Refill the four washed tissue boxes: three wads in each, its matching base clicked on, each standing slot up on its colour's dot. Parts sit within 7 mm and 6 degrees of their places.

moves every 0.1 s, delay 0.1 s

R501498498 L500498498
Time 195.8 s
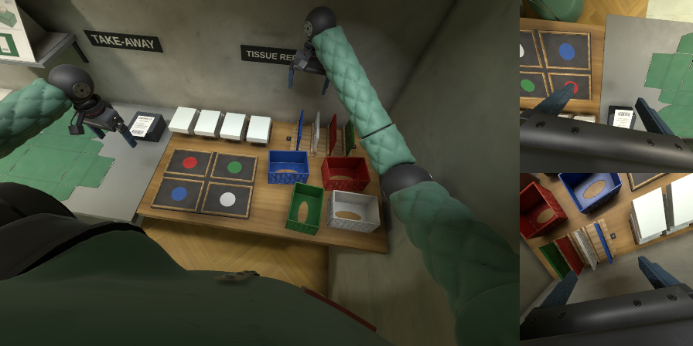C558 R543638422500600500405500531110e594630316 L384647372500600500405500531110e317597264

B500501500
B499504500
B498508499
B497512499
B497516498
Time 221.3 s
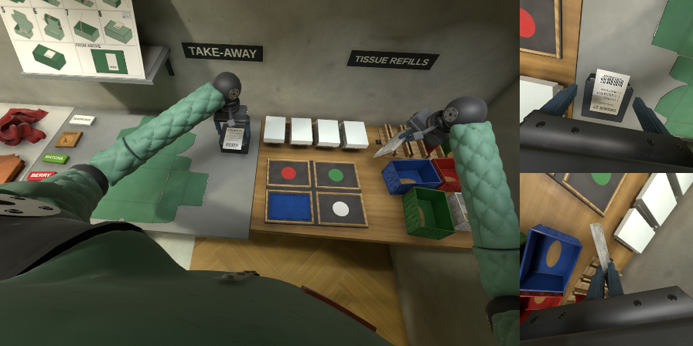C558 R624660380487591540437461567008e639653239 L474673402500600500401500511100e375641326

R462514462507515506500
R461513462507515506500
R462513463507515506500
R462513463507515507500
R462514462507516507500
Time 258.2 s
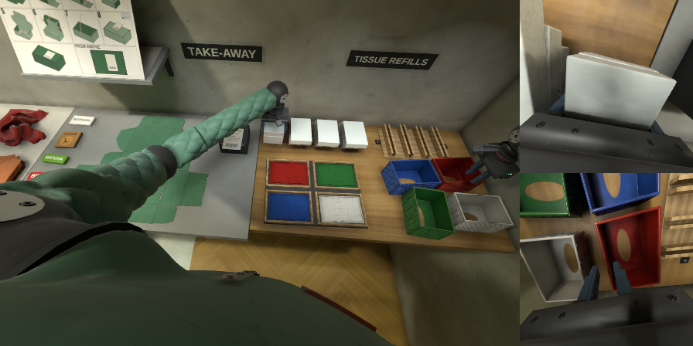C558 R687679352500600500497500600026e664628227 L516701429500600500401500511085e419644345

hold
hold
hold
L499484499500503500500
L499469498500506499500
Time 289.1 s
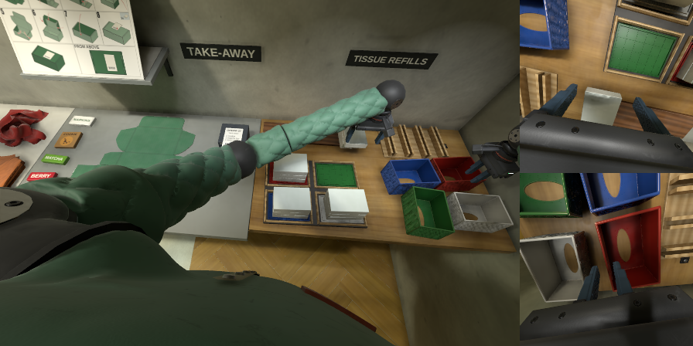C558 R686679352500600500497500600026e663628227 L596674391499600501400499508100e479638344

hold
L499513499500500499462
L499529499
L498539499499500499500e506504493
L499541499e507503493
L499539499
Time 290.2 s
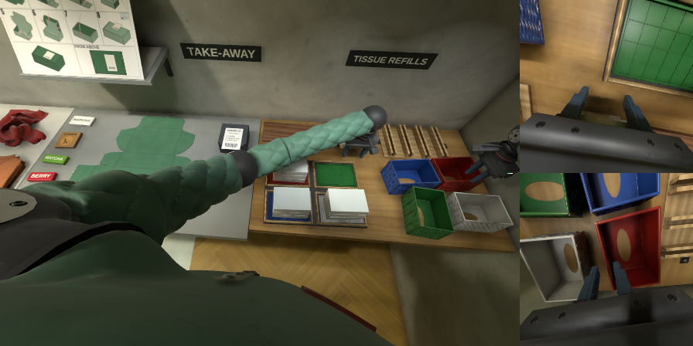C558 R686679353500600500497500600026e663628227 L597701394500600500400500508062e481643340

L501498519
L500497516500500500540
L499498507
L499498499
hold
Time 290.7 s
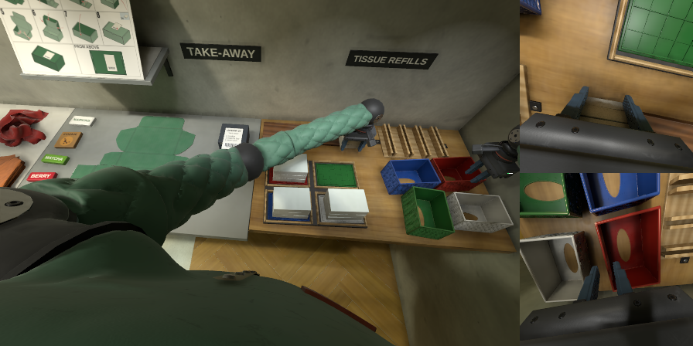C558 R686679352500600500497500600026e663628227 L597701402500600499400500508068e485638342

hold
hold
L498499501
L499498509
L500498519
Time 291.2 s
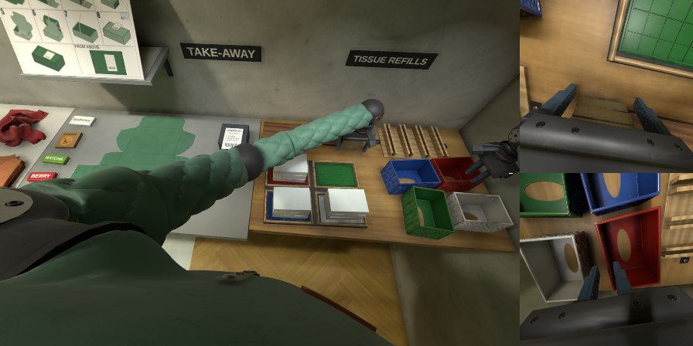C558 R686679352500600500497500600026e663628227 L597701402500600499400500508102e485638342

L501497525
L501498526
L500498526
L500497524501500499500
L500497518
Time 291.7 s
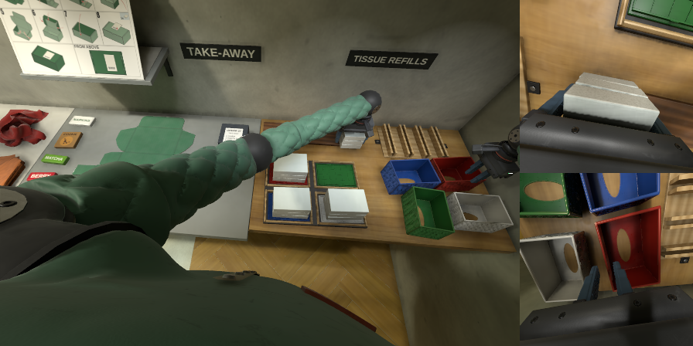C558 R686679352500600500497500600026e663628227 L598701415500600499400500508102e492630345

L499497513
L498498506
hold
hold
L499498499500500500478
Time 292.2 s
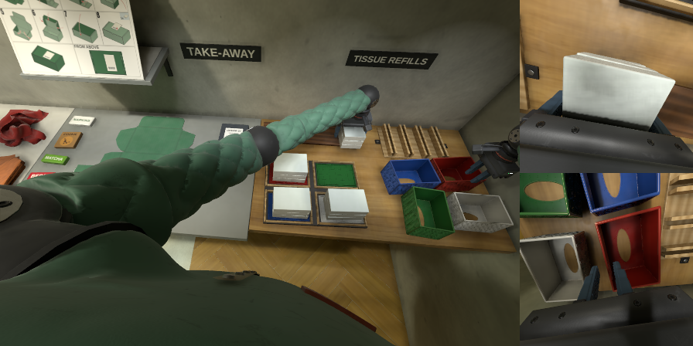C558 R686679352500600500497500600026e663628227 L599701421501600500400501508102e495626347

hold
hold
hold
hold
hold
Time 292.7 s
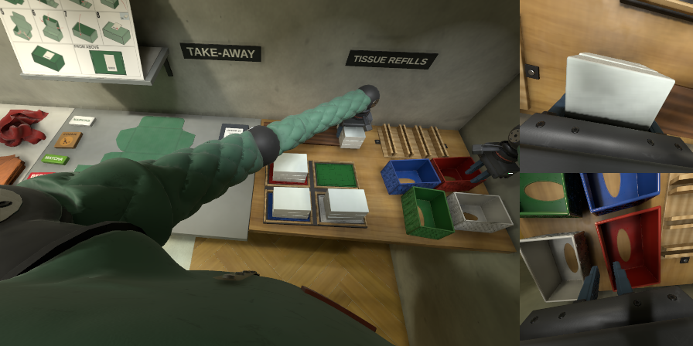C558 R686679352500600500497500600026e663628227 L599701421500600500400500509084e496626347

hold
L499487499500502500497
L498478498500505500500e506488506
L497475495500510500500e501489507
L495479492500515500500
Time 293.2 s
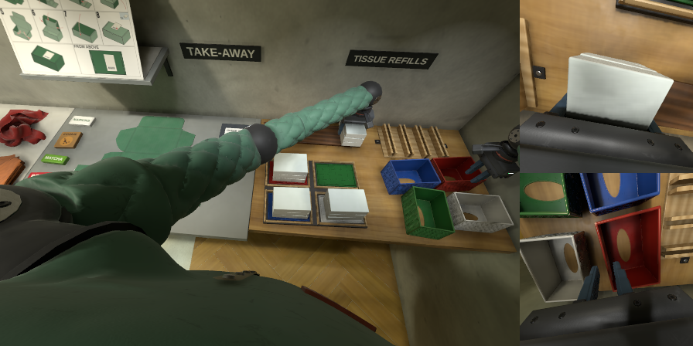C558 R686679352500600500497500600026e663628227 L599696421500600500401500514082e494625348

L493483487500518499500
L492488483500519499500
L489492480500519500500
L490494477500519500500
L488498475499519500500
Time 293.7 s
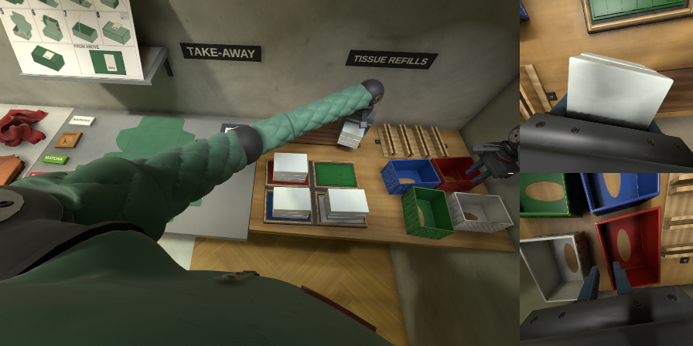C558 R686679352500600500497500600026e663628227 L595690412501600500412500548081e482631350

L488498474499519500500
L487498475500518500500
L487498473500519500500
L488498474499519500500e489502502
L488498475499518500500
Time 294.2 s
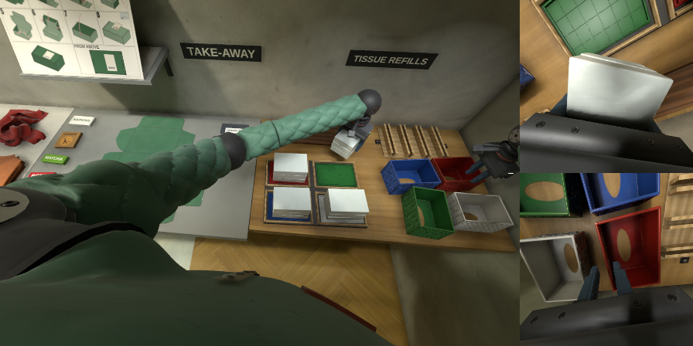C558 R686679352500600500497500600026e663628227 L589690399501600500432501573081e472635350

L488498475500518500500
L488499475500518500500
L488498474500519500500
L487499474500519500500
L488498475499518500500
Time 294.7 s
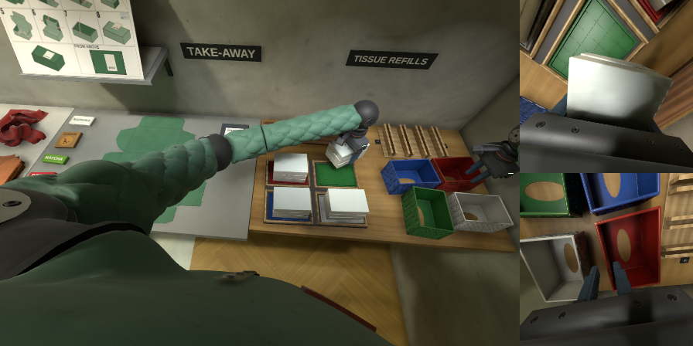C558 R687679352500600500497500600026e663628227 L583690386500600500461500592081e462638351

L487499475499518500500
L489498476500518500500
L489500477500518500500
L491501481500516500500
L493503486500513500500
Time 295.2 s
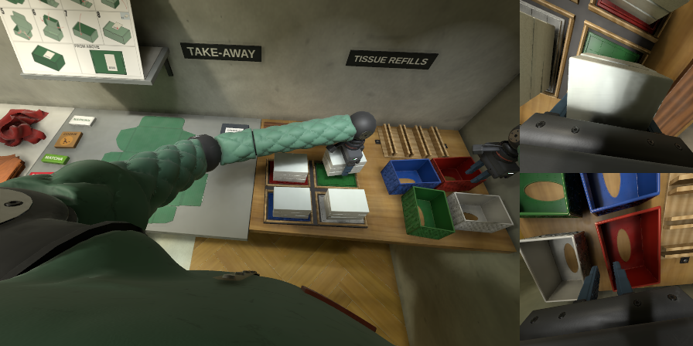C558 R687679352500600500497500600026e663628227 L578690373500600500496500600081e452639351

L496503492500509500500
L497503496499506500500
L498501498
L498499499500501500500
L499498499
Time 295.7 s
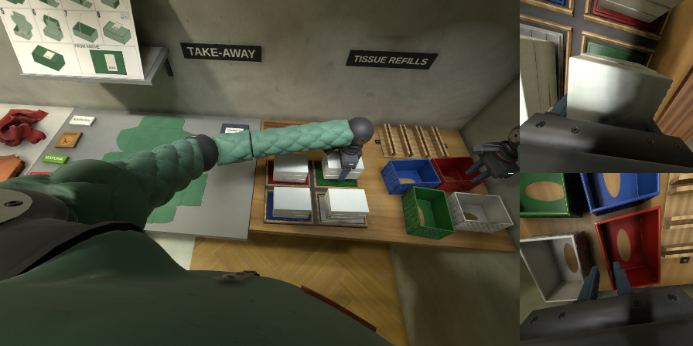C558 R687679353500600500497500600026e663628227 L576692371500600499506501600081e451639352

hold
R499500499 L499500499
R499508499 L498508500500501500500
R499518500500499500500 L498515500500502501500
R499522500 L498516500
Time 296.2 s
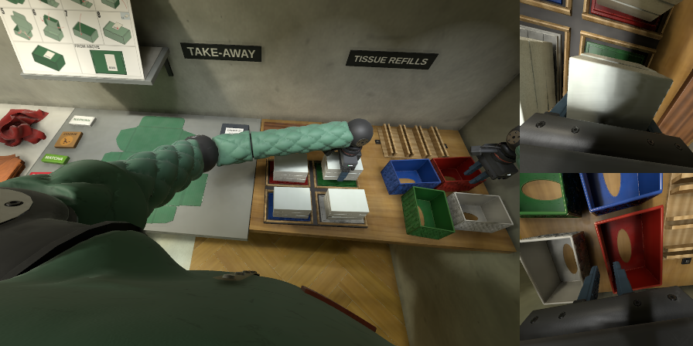C558 R687682353500600500497500600026e663629227 L576695371500600499507501600081e451639351

R499521499 L498513500501500500519e507500499
R499516499 L498507499
R499511499
R498505499
hold
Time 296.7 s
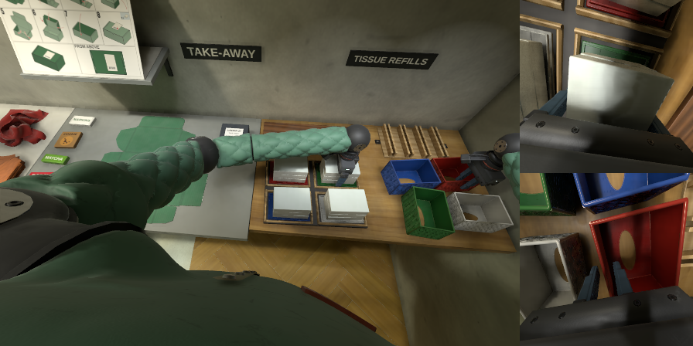C558 R687692353500600500496500600026e660632228 L576700371499600500507500600100e451640351

hold
R499498499500500500474
hold
hold
hold
hold
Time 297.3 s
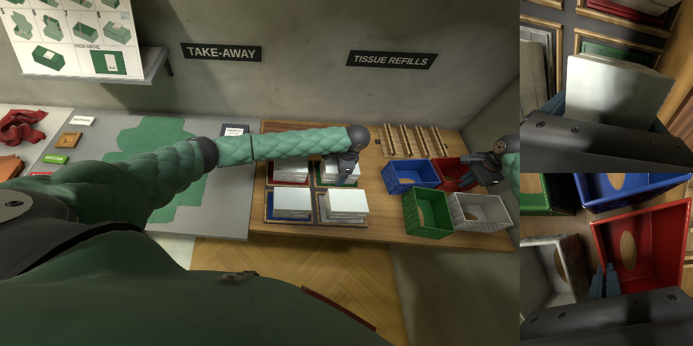C558 R687692353500600500496500600003e660632228 L576700371499600500507500600100e451640351

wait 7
R500497499
hold
hold
hold
R498483499 L499485500
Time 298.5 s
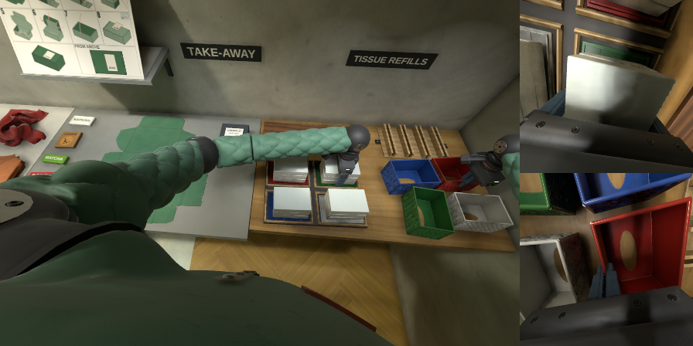C558 R687692353500600500496500600002e660632228 L576700371499600500507500600100e451640351

R498466499 L499471500
R499451499 L499462499
R498445498e510485508 L499462498
R491446497501502504500e508487507 L499466499499501498500
R482453496502503508500 L500470499498502494500
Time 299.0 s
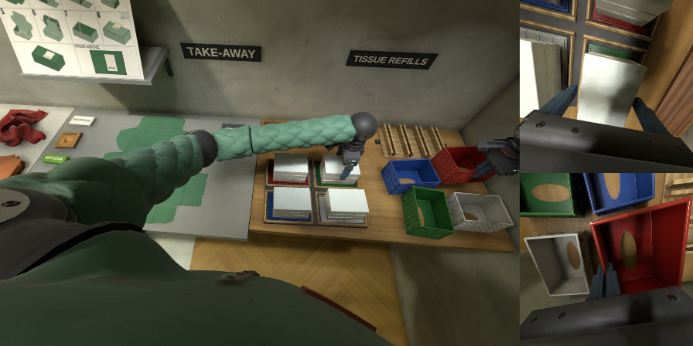C558 R686672352499600500496500600002e664627227 L576685371500600500508500600100e451637354

R471469493503504513500 L501475499496503489500
R463484491504504517500 L503479498495504484500
R459492489504505519500 L503481498495504482500
R460493490504506518500 L502481497495504482460
R459493490505506519500 L502480498494504481460
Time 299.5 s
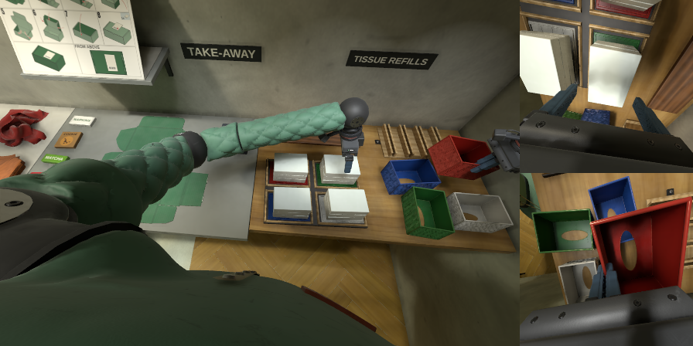C558 R668660348470595509507493600002e661632221 L578673371526596491515505599100e440639353

R459493490505505519500 L502480497494504481460
R461493490504505518500 L501479498494504481461
R460493490504505519500 L500479498494504481500
R460492491505505519500 L499479498495504481500
R460491491505505519500 L499480498495504481500
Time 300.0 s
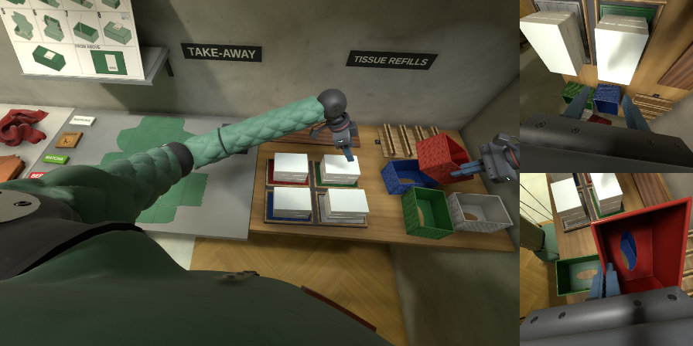C558 R650657344444581519518489598002e653642214 L579663370553582479524509597058e432643348

R461491490504505519500 L498480497494504481500
R462490491504505518500 L498480497494505482500
R462491491504505518500 L500481497494505481500
R461491490505506519500 L502482496495504481500
R462490490505506519500 L504485494495504481500
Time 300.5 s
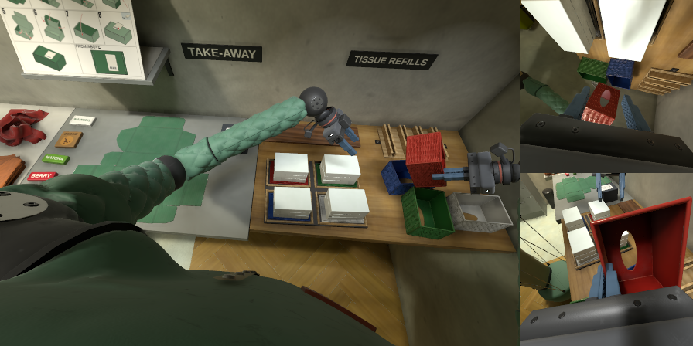C558 R630653340424556532531489594002e639655207 L580653369575557466535509593058e426650340

R463490490505505518500 L506486493494504481500
R463490490505505518500 L508488492494504481500
R463490491504505519500e455525493 L509489492494504481500
R465490491504505518500e454523494 L510491492495504482500
R465491491504504517500e454521494 L511492491495504482500
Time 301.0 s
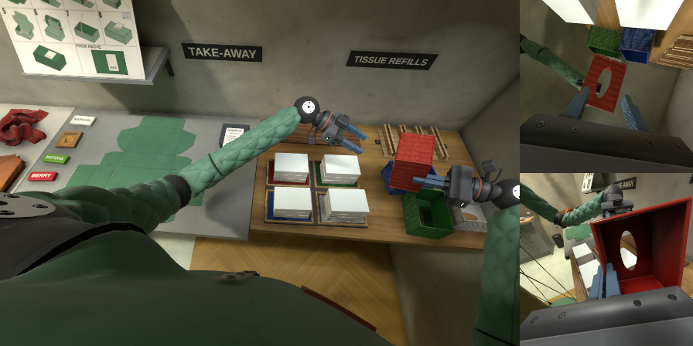C558 R609648335413522545545495589002e612671198 L585647366586522455546504589058e432662326

R473492492504503514500e463515495 L510493492495504484500
R477493494503503511500 L509495492496503486500
R482494495503503509500 L508495494497502490500
R484495496502502508500 L506497494498501494500
R489496497502501506500
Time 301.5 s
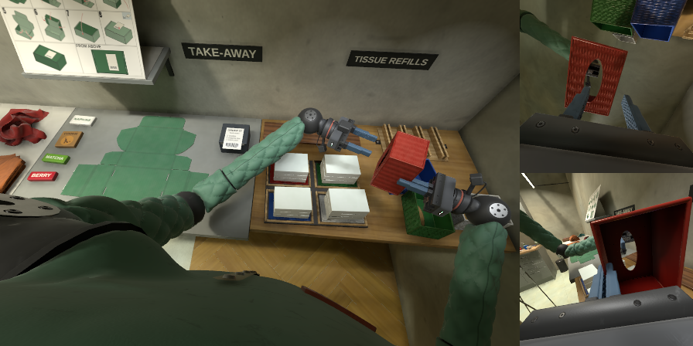C558 R599645333413503550550499587002e598676194 L590645363586501450550500586058e440667318

hold
hold
hold
hold
hold
L508498494
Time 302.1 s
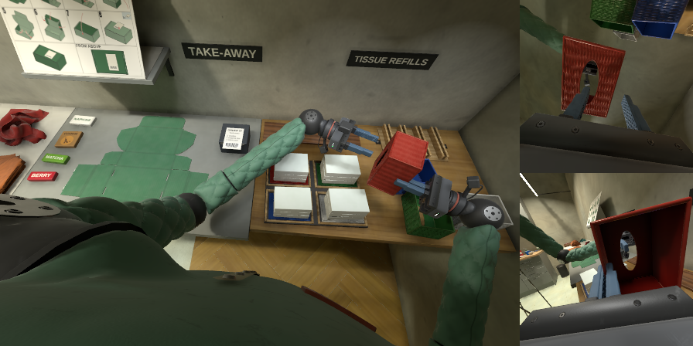C558 R597645332414499550550500586002e594677193 L590645362586500450550500586058e441667317

L517498489499501500500
L519498487
L514499490
L507499494
R498498499
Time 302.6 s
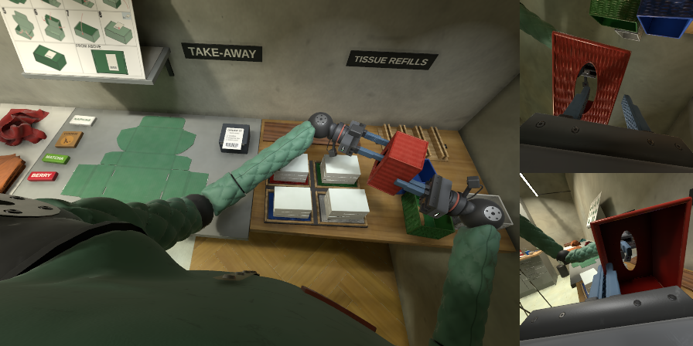C558 R597645332414499550550500586002e593677193 L598645358586500449551501586058e447668317

hold
L498498499500500500462
hold
L499498499
hold
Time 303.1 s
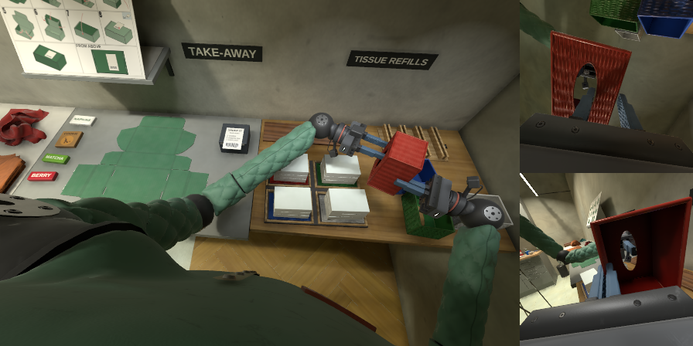C558 R597645332414499550550500586002e594677193 L598645358586500449551501586036e447668316

hold
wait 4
R499499499500500499524
hold
hold
R498498499500500500500
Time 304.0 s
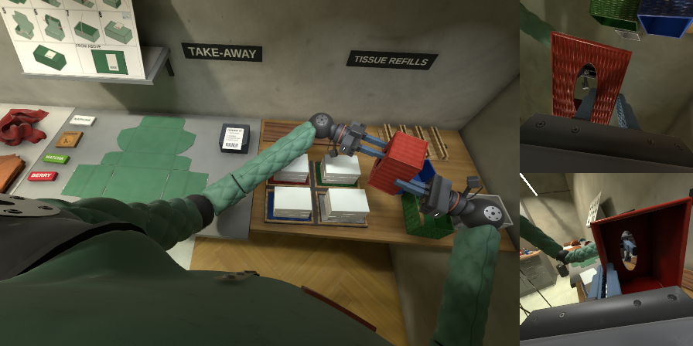C558 R597645332414500551551500586025e594677193 L598645358586500449551501586036e447668317

R500498498 L497498500500500501500
R507499494500499499500 L489499505501499502500
R515499489501498497500 L480499511502499505500
R515500488503494493500 L473501513503497510500
R510501490505490489500e527492510 L471501513504496515500e467483527
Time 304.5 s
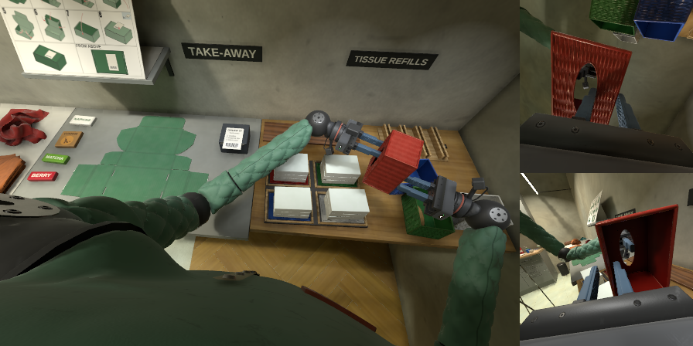C558 R601645330413501549549499587026e596676192 L594645360586504450550501587036e443667319

R508502492506488487500 L470502513505496518500
R507503493507487486500 L469501513505496518500
R507504493507487486500 L469501511505496518500
R508505493506488486500 L468499510505496518500
R508506494506488486500e534485510 L468498509506496518500
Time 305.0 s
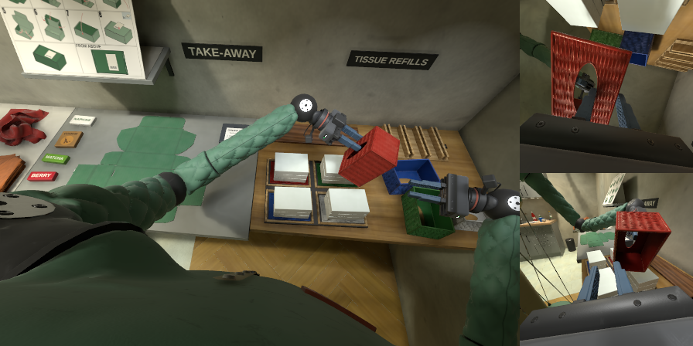C558 R607648325406519530525478594026e614669196 L578647368583538460541508591036e421654334

R508507496506488486500e545477507 L467499509506496518500
R507508497506488486500e548472505 L467500510505496518500
R508509498507488486500e550467505 L466500511505496518500
R507510499507488486500e540473510 L466499510505496518500
R507511499506488486500e537473511 L467498510505496518500
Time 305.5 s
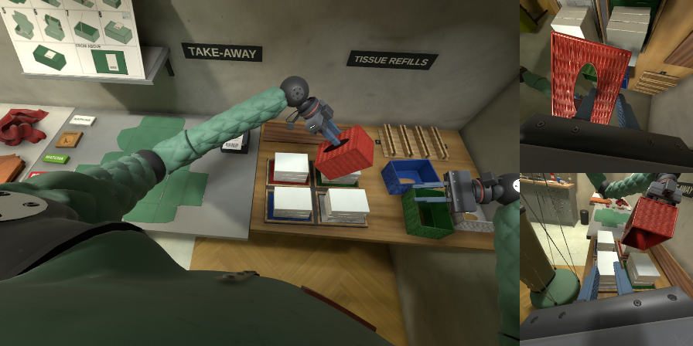C558 R611653324409541512497465593026e637656196 L561647373568568471530510595036e408641345

R507511500506488486500e536472512 L467499510505496518500
R508510500506488486500e529476514 L465498511505496518500
R508510500507488486500 L465499510505496518500
R508510500507488486500e522481515 L466499510506495518500
R508510500506488486500e528473514 L469502508506495519500
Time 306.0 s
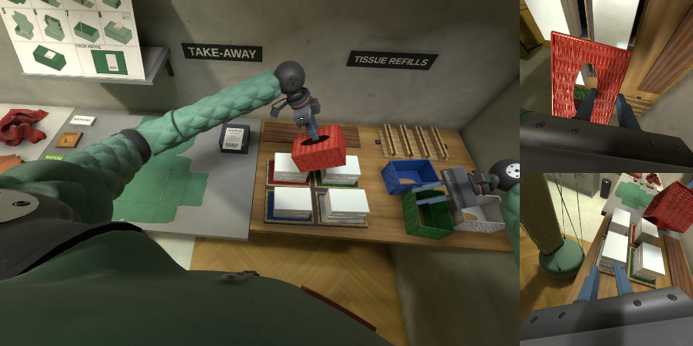C558 R615659324419559500470459586026e649646199 L545648379546587482521509597036e402631352

R509510500506488486500e522478514 L473505508505496518500
R509511501507488486500 L478510506505496518500
R509510501507488486500 L482514505505496517500
R509510501506488486500 L487514503504496515500
R510509501506488486500 L490515502503497513500
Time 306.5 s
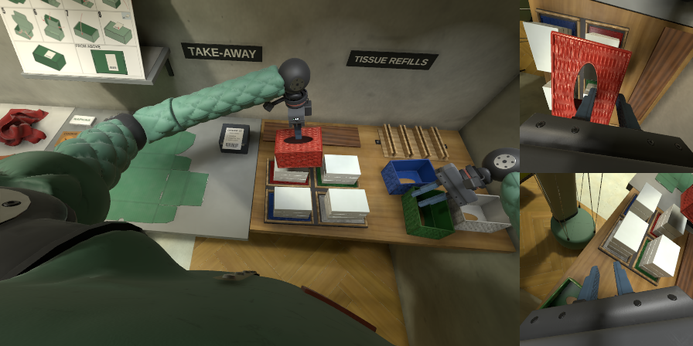C558 R621666325440580491439462570026e660635204 L531653384514599496509503600036e403623359

R509510501507488486500 L493512501503498510500
R509509502507488486500 L496508500502499507500
R509509502506488486500 L498503499501499503500
R509509502506488486500
R509509502507488486500 L498499499
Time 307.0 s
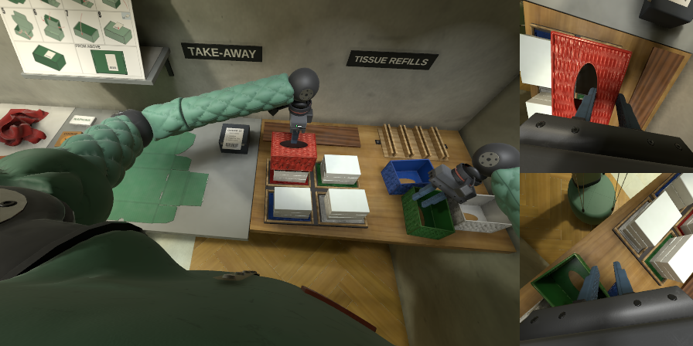C558 R626671326462592490419472552026e663631206 L529658384500600500506500600036e406622360

R509508503507488486500
R510508503506488486500
R509507502506489487500
R507505502505491490500
R505504502504493492500
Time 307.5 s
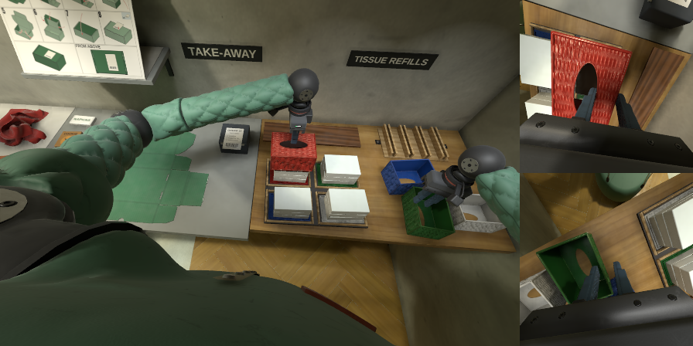C558 R632677328488599496405490530026e666627206 L529659384500600500506500600036e406622360

R504503501503494493500
R503502501503495494500
R502501500502497496500
R500499500
hold
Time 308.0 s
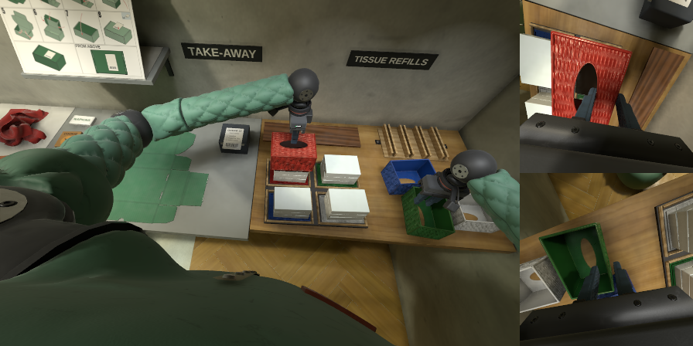C558 R634679329500600500402500520026e667625206 L529659384500600500506500600036e406622360

hold
hold
hold
R499499499
hold
R499499499
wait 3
R498508499 L500508498
R497519499 L502519497499500500500
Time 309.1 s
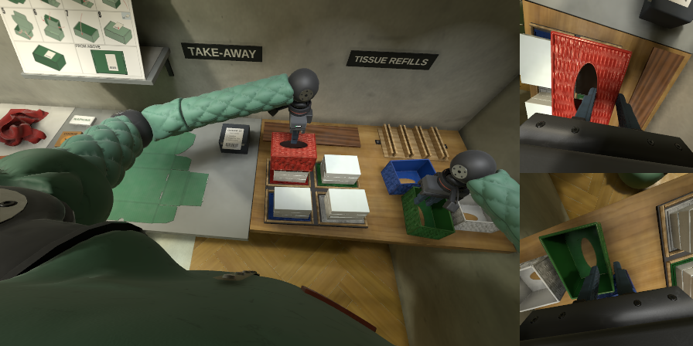C558 R634679329500600501402500519026e667625206 L529659384500600500506500600036e406622360

R498523499 L501527497
R499522500 L500530498
R499517499 L499529499501500501500
R498512499500499500474 L499525497502500501500
R499506499 L500519496503500501500
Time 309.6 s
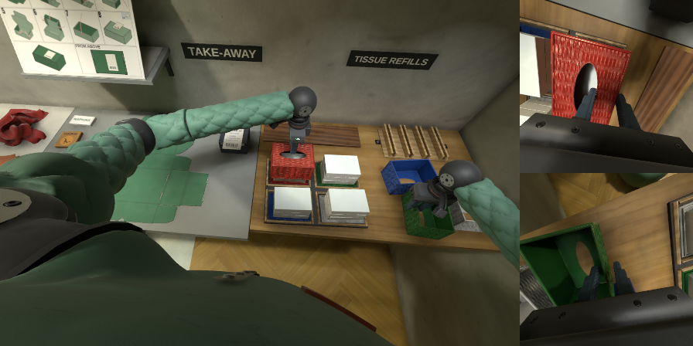C558 R634691329500600500402500519018e664629206 L530675383499600501506500600036e407628356

L501514496503500502500
R499498499 L500510497
L499507498
L496503500
L494500500
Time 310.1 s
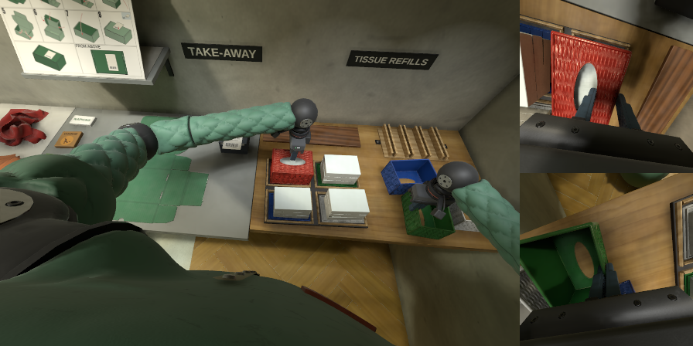C558 R634692329500600500402500519002e664629206 L531681382497600503506497600036e408630355

L494499499500500498500
L496500499500500497500
L498500502
L499499504
L500499505498500500500
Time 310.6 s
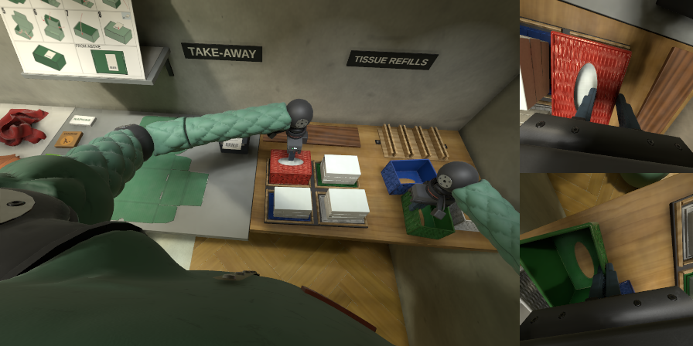C558 R634692329500600500402500519002e665629206 L529682383500600503506497600036e406630354

L500501503497500500500
L499500501498500500500
hold
hold
hold
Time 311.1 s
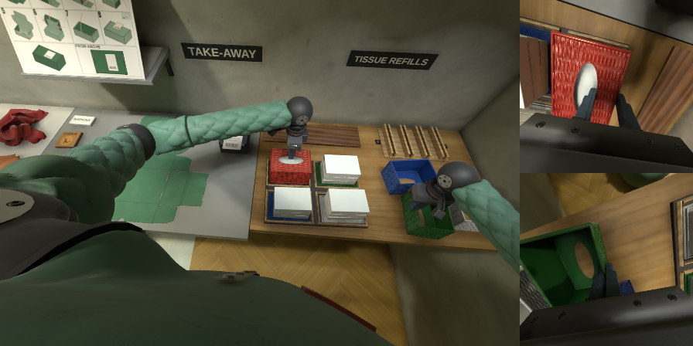C558 R634692329500600500402500519002e664629206 L529682384500600500506500600036e406630354

hold
hold
L499500500
hold
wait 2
R499485499 L499501499
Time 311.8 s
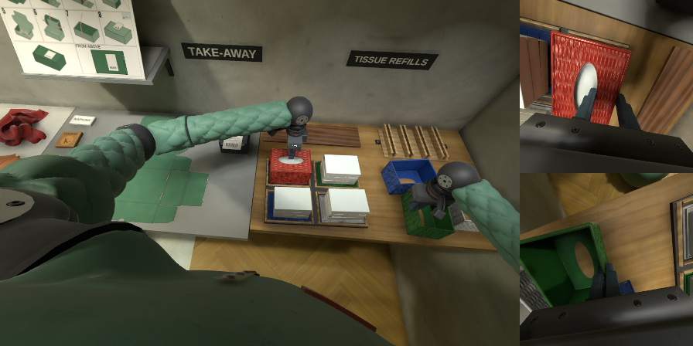C558 R634692329500600500402500519002e664629206 L529682384500600499506501600036e406630354

R499471499 L499504499
R499460500 L499506499
R498457500 L498508499
R499459500 L498510498
R500464500 L498512498
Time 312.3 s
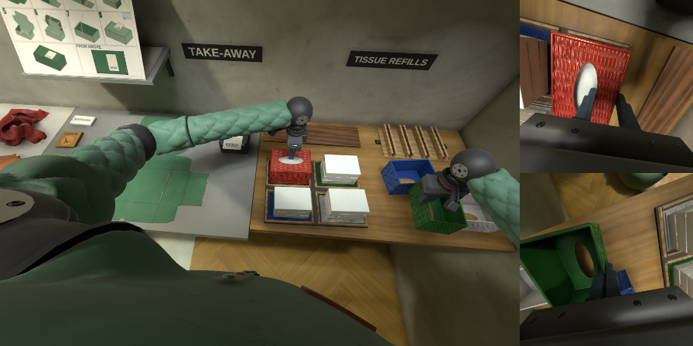C558 R634674329500600500402500519002e669624208 L530683385500600500506500600036e407630355

R499473500 L499514499
R499481500 L499515498
R499490500 L499510498
L499505498
R499498500 L499501498
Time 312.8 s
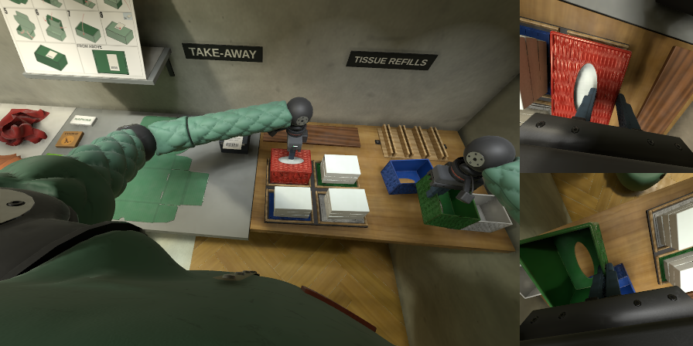C558 R634666330500600500402499519002e670621209 L530683385500600500506500600036e407630355

L499497498
hold
L498497498
hold
hold
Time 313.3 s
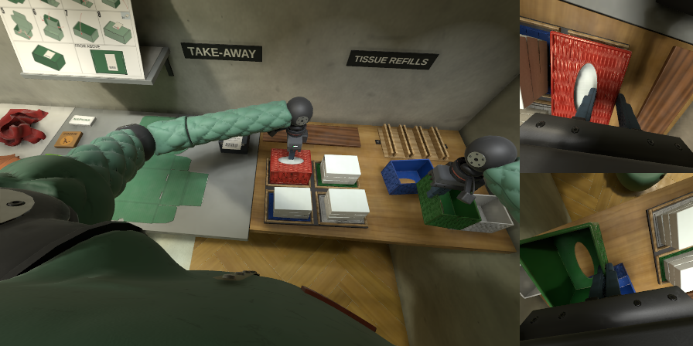C558 R634666329500600500402499519002e670621207 L529682384500600500506500600036e406630354

L499497499
hold
hold
R499498500500500499500
R499498499
hold
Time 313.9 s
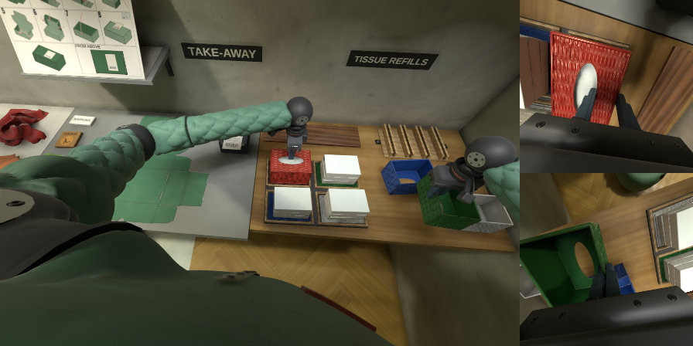C558 R634666329500600500402500519002e670621208 L529682384500600500506500600036e406630354

R499498499500501500500
R498496499498504503500 L499499499
R496494499497506507500 L499501500500500500510
R495492500495509510500 L499501500499500500508
R494491500494511512500
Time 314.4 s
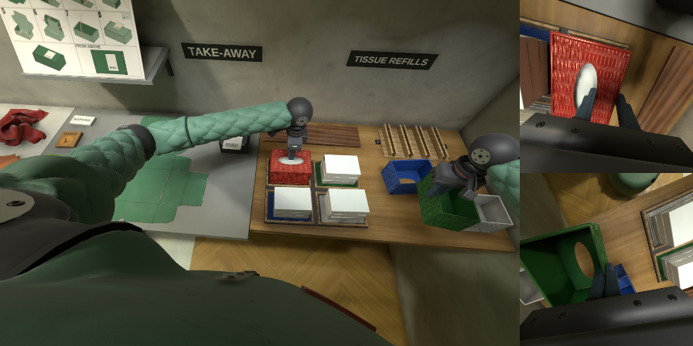C558 R633664329493600497403494525002e670622208 L529683384500600500506500600036e406630354

R493491502494512513500 L499499499500500500500
R492492502494512513500e497505511 L499497499
R491492502494512513500e502498511 L499487499500501497500
R491491503494512513500e500501511 L500477499498501494500
R491492505494512513500e494509512 L503473498497502489500
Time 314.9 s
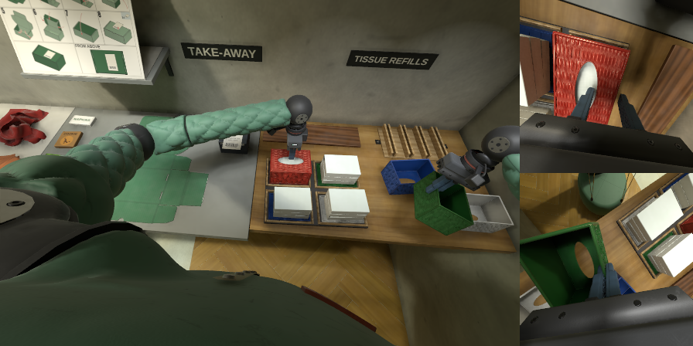C558 R629660330465593490417474549002e668623211 L529678384504600498507501600044e404629354

R490493506494511513500 L508472496496504485514
R489494506494511513500 L511475495495504482500
R490493506494512512500 L515477495494504482500
R491493506494512513500 L519479493494505481500
R491493507494512513500 L523481492495505481500
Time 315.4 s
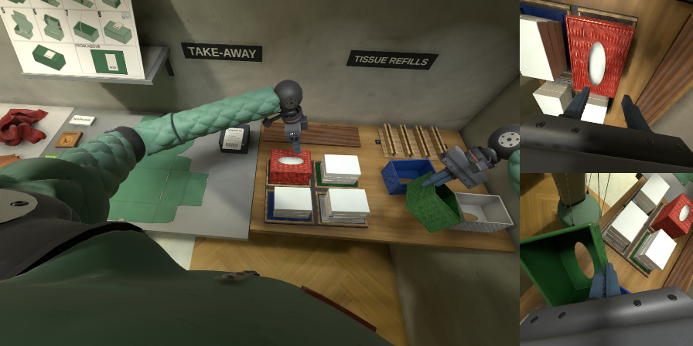C558 R625658334444582490435464567002e665628213 L536667382530595489515507599058e400630352

R490494507494512513500 L526484491495504481500
R490493507494512513500 L528486491495504481500
R490493506494512513500 L529486490494504481500
R491492507494512513500 L529487490494504481500
R491493508494512513500 L530486490495504481500
